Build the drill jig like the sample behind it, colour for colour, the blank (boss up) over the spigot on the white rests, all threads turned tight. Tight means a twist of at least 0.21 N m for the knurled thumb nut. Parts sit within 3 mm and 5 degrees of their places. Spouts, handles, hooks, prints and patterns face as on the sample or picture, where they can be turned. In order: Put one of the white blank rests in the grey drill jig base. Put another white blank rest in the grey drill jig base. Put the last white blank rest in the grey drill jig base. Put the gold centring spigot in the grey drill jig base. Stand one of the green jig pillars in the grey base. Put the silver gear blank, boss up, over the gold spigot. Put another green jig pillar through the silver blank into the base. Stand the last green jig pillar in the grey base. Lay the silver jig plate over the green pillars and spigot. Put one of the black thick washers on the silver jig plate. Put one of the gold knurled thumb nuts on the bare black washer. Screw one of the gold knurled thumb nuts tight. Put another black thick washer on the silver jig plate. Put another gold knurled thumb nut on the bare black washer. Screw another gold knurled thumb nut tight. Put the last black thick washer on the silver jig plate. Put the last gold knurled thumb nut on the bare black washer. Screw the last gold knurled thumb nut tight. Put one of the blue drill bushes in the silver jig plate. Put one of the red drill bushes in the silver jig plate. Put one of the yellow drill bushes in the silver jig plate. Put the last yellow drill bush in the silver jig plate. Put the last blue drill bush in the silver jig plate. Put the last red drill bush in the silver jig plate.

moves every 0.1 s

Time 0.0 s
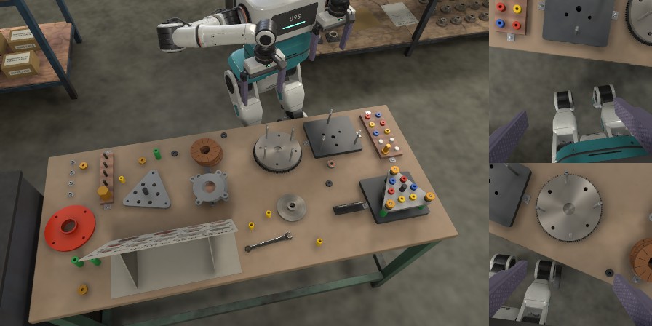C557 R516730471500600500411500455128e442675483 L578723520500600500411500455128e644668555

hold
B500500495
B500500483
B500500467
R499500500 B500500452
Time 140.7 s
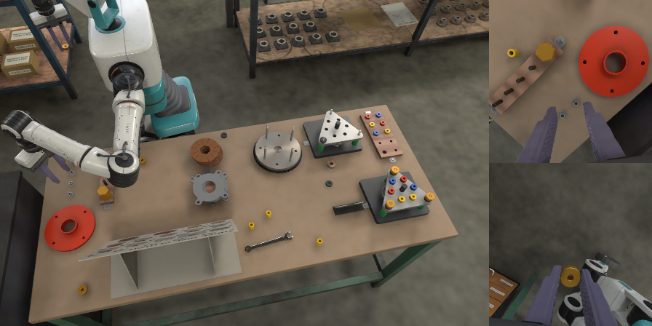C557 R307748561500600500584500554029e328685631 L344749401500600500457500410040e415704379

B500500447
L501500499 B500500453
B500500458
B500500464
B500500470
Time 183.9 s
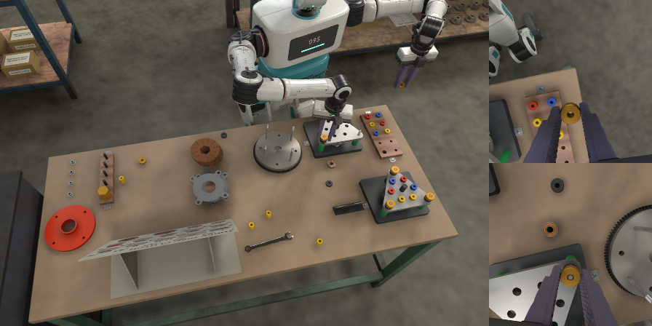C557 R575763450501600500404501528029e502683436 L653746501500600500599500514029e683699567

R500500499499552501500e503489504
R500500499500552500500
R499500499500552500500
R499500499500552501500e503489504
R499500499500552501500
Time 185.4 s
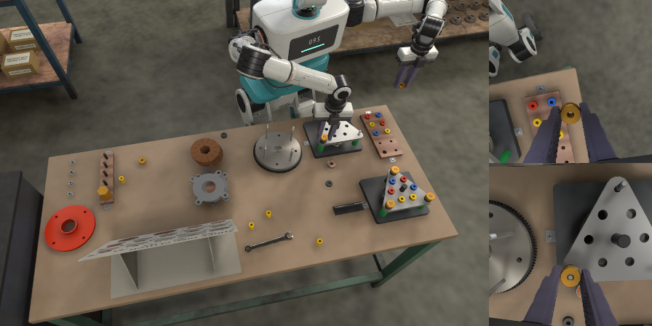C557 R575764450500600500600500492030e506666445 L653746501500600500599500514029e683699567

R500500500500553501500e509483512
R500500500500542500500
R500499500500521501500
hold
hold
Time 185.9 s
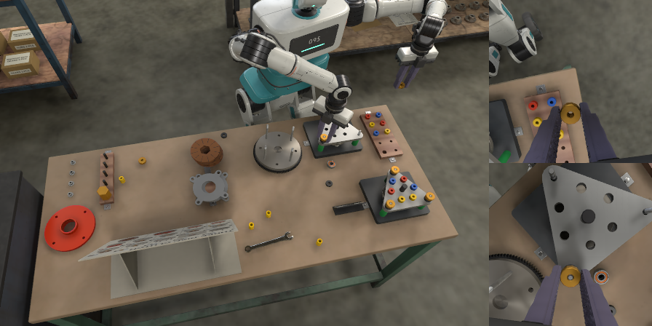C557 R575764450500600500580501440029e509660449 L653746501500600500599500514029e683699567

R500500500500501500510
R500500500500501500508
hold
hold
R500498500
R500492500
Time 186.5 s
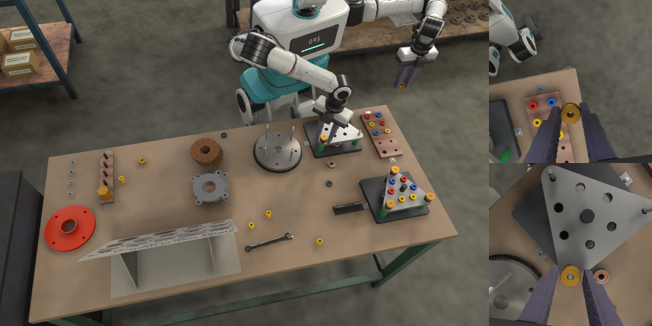C557 R575763450500600500579501439037e509660449 L653746501500600500599500514029e683699567

R500485498
R501481488
R503482476
R505489462
R506496452
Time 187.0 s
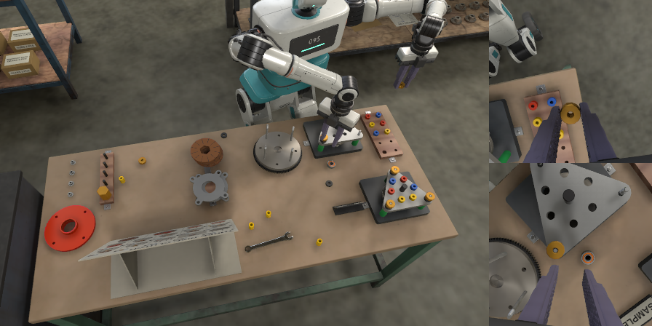C557 R577755437500600501579501439037e507661448 L653746501500600500599500514029e683699567

R506501449
R506505451
R505518459e509528486
R504531469e508532485
R503542480e508529489
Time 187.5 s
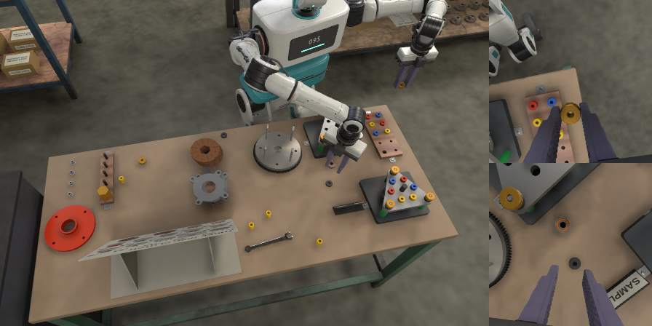C557 R580764415499600501579501439037e512675441 L653746501500600500599500514029e683699567

R502545489
R501537495e503521493
R501523499e498517494
R500511500e496511496
Re498503499
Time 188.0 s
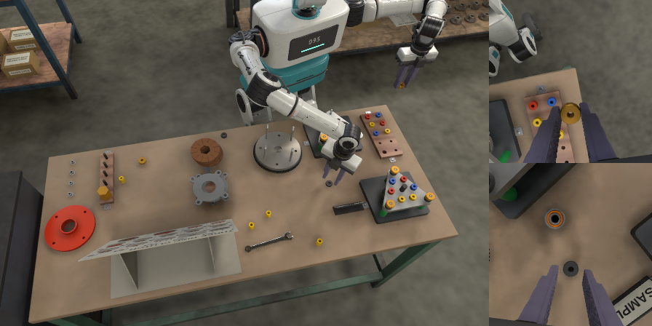C557 R580779413500600501579501439037e514686437 L653746501500600500599500514029e683699567

hold
hold
hold
R500504500
R501509500
R501514499
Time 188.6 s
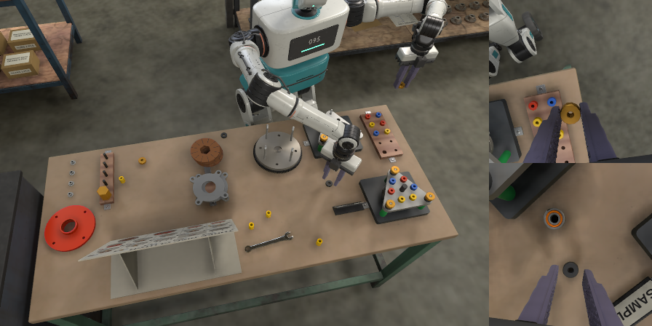C557 R580780413500600500579500439037e514687437 L653746501500600500599500514029e683699567

R500515499
R500513500
R500510500
R500506500
hold
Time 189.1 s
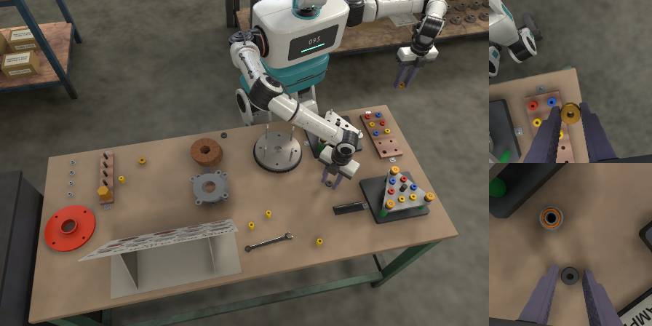C557 R580787413500600501579501439037e515690436 L653746501500600500599500514029e683699567

hold
R500499500500500500463
hold
hold
hold
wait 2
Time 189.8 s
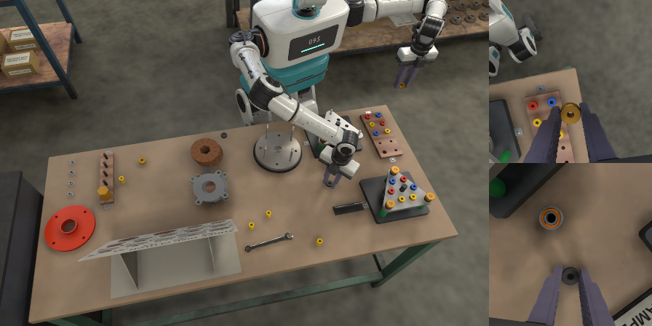C557 R580786413500600500579501439025e515690436 L653746501500600500599500514029e683699567

R500492500 L504500504
R500481500 L510500508
R500466500500499499500 L517500515
R501455501500498500500 L524499520
R502449504500497500500 L527499522
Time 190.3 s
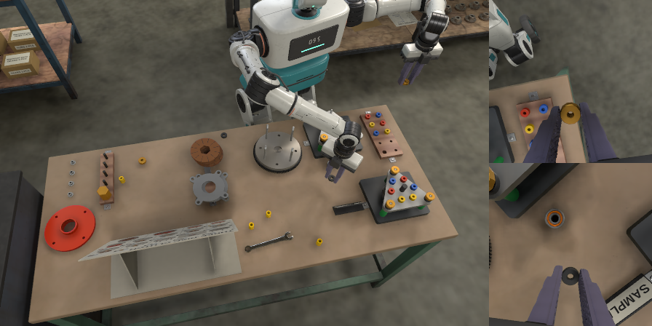C557 R580773413500600500580500440025e513683437 L660746507500600500599500514029e682701576

R505449508500494500500 L526500522
R510456515500493500500 L519500516
R516465522500492501500 L512500510
R522480531500492501500
R526492538500493500500 L502500502
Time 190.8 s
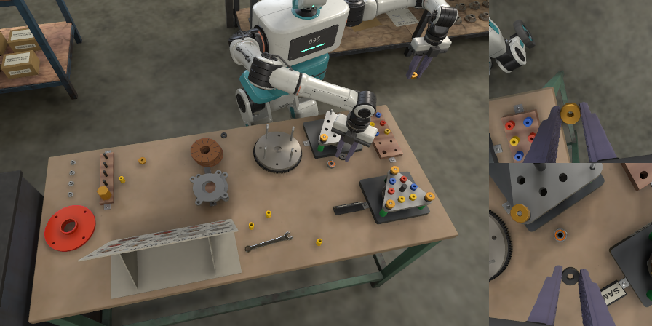C557 R587752423500600500587500451025e515673442 L669746514500600500599500514029e680703585

R529498542501493500500 L500500500
R531499543501493500500e527495512
R532501544500493500500e528494515
R531501544500494499500
R528505541501494499500
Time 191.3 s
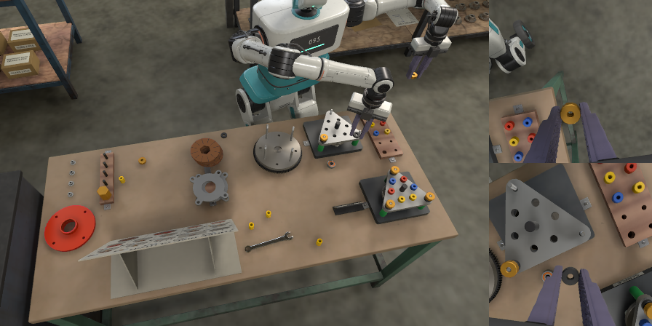C557 R604752447500600500593500462025e530670449 L669746515500600500599500514029e680703585

R523509533501494500500
R515513520500495500500
R507513509500497499500
R502508503
hold
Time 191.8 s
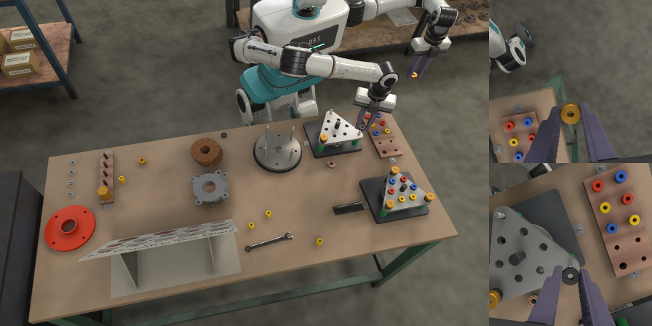C557 R611757457500600500595500469025e537673452 L669746514500600500599500514029e680703585

hold
R499505499
R499510499
R499511499500499500500
R500509500
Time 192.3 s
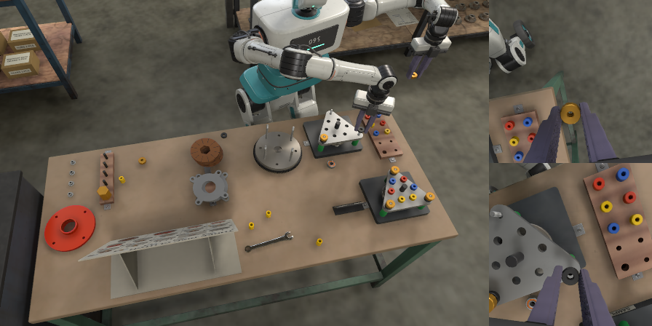C557 R610760457500600500595500470025e537675452 L669746514500600500599500514029e680703585

R500505500
hold
hold
R500506500
R500511500
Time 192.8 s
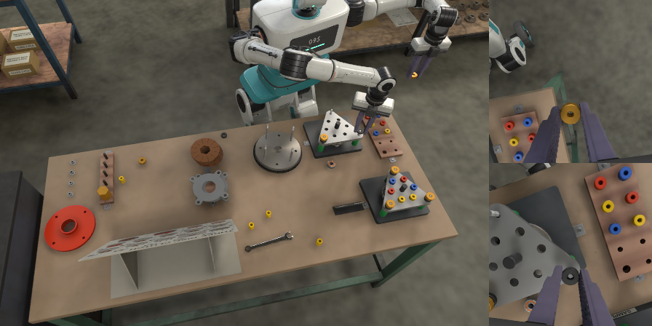C557 R610763457500600500595500470025e538676451 L669746515500600500599500514029e680703585

R500512500
R500509500
R500505499
R500502499
hold
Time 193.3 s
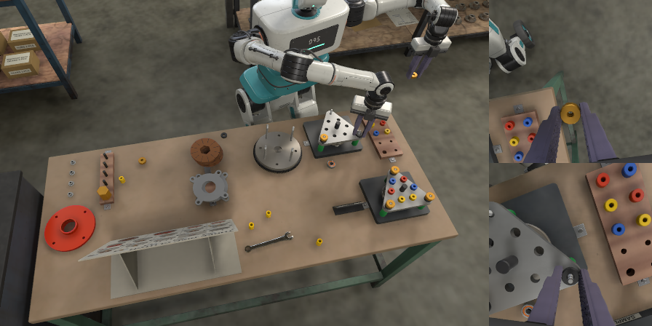C557 R610766457500600500595500470025e538677451 L669746515500600500599500514029e680703585

hold
R500501499500500500510
R500501499500500500508
hold
R500501500
R500496500 L497500497500499500500
R500488500 L491500491500496500500
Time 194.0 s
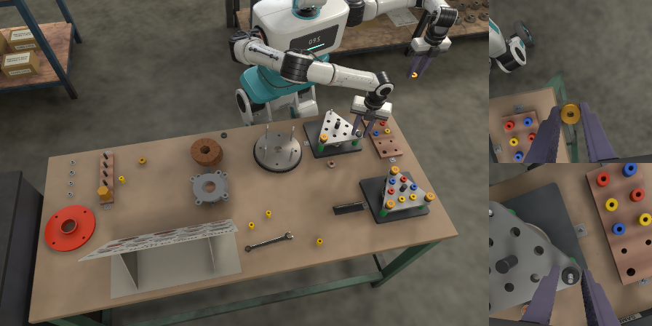C557 R610766457500600500595500470033e538677451 L669746514500600500599500515029e680703584

R498477499 L481501482500492500500
R495466499 L471502473500488500500
R486465498 L464502466500485500500e505490458
R473473494 L461502463499483500500
R462484491 L461502462499482500500
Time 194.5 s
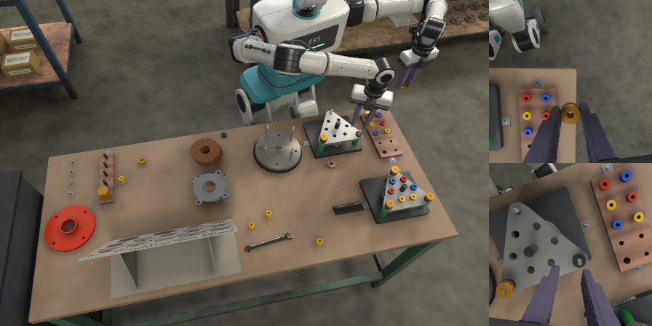C557 R604751455500600500595500470033e530669450 L653747499501600500593499538029e683699565

R454493489 L461503462500483501500
R450499488 L460503461500483501500
R448500487 L460503462499483500500
R448500487 L461503462499482500500e483490452
R448500488 L461503463499482500500
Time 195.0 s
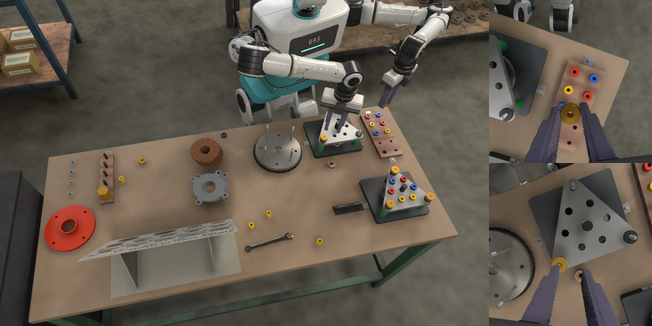C557 R577749448501600500595499470033e503665444 L632749478500600501575499566029e677695536

R449500488 L461503462499483500500
R448500488e451502505 L461504462499484500500
R448500488e451504508 L465506466499485501500
R449500488 L473511474499486500500
R449500488 L483513483499488500500
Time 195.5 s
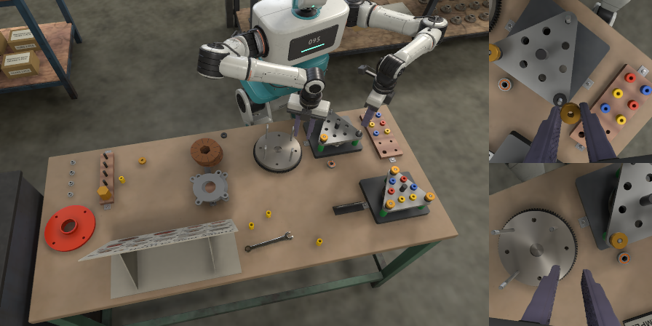C557 R549749441501600500595499470033e474668447 L613753459500600500553499585029e663693514

R448500488 L492512492499491500500
R450500489 L498508498500495500500
R452500489 L500504501
R460500490e467526513
R472500493
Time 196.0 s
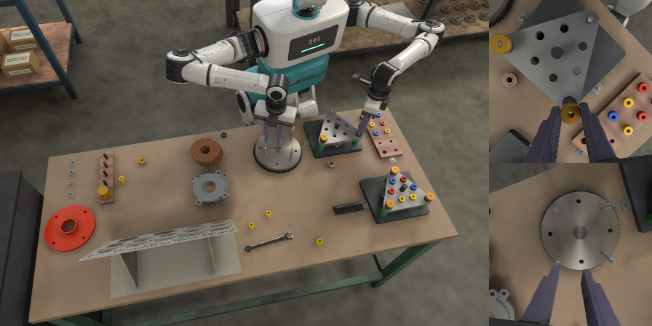C557 R523749435501600500595499470033e450682454 L611757457500600500545500589029e662695512

R484500495
hold
hold
hold
hold
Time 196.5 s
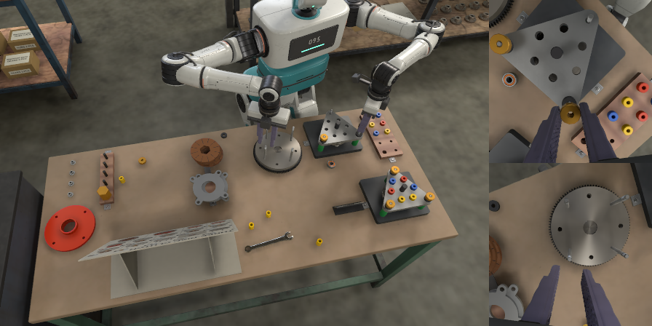C557 R519749434500600500595500470033e447684456 L611756457500600500545500589029e662695512

L500504499
L499509499
R500500500 L499511499
L500511500
L500510500
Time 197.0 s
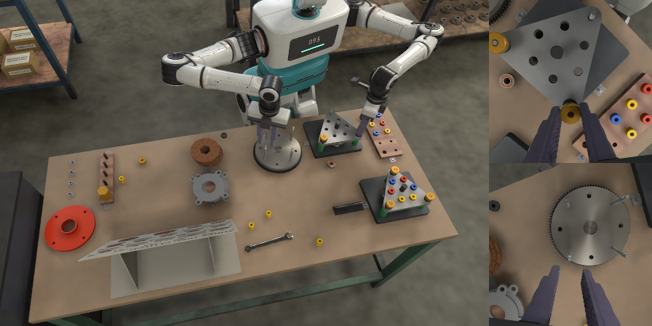C557 R519749434500600500595500470033e447684456 L610761457500600500545500589029e662697511

L500510500
L500506500
hold
hold
R500500500 L500502500500522500500
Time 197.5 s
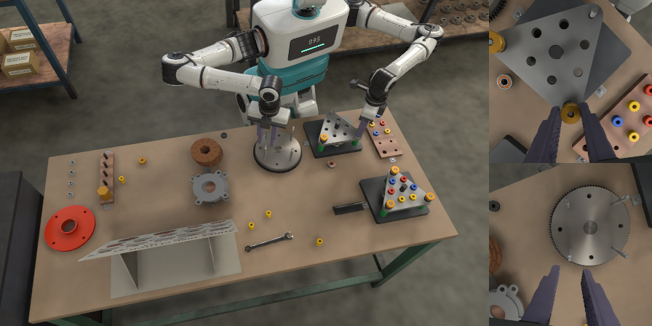C557 R519749434500600500595500470033e447684456 L610763457500600500549500587029e662698511

L500502500500544500500
L500502500500553500500
L500502500500554501500
L500502500500554501500
L500502500500554500500e500500500
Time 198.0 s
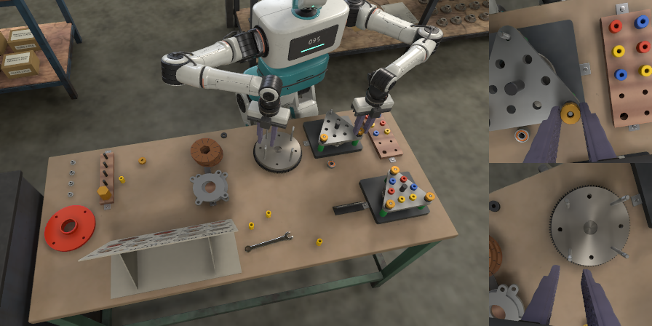C557 R519749434500600500595500470033e447684456 L610763457500600500600500508029e662700511

L500502500500554500500
L500502500500554500500
L500502500500554500500
L501502500500554500500
L501502500500554500500
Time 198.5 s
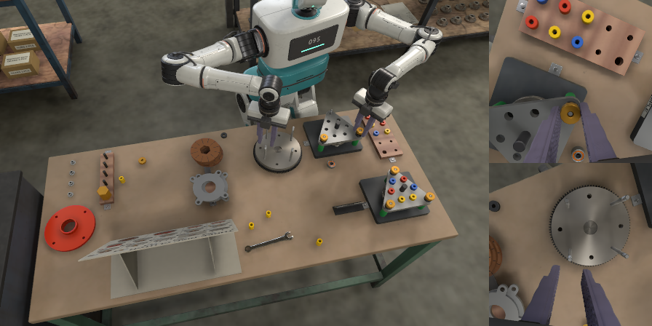C557 R519749434500600500595500470033e447684456 L610763457500600500560500420029e662701511

L501502500500554500500
L501502500500554500500
L501502499500554500500
L501502499500554500500
L501502499500553500500
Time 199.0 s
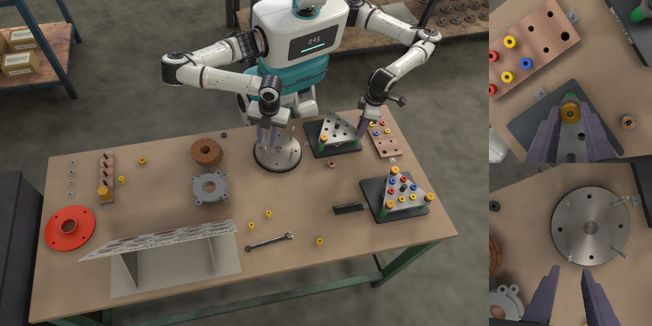C557 R519749434500600500595500470033e447684456 L610763457500600500465500406029e662703511

L501502499500553500500
L501502499500554500500
L501502499500554500500e500499500
L501502499500554500500
L501502499500554500500
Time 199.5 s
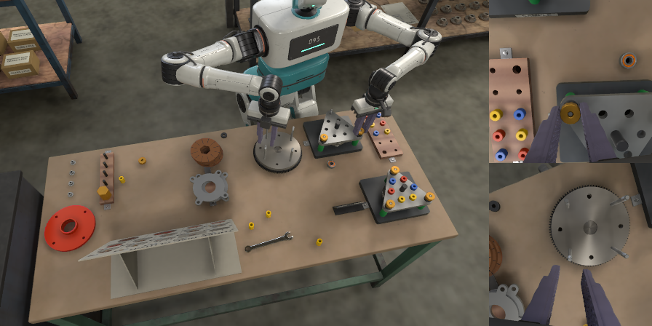C557 R519749434500600500595500470033e447684456 L610763457500600500402500479029e662703511

L501502499500550500511
L500502499500532500500
hold
hold
hold
